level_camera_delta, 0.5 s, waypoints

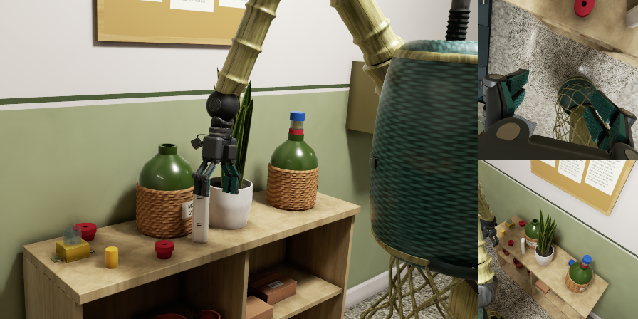R -39 418 1330, -3 99 -16, 67 14 73, 99. Camera 667, 1 24 97, 100 -5 0

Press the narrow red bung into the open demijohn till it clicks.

R420558564510512498487
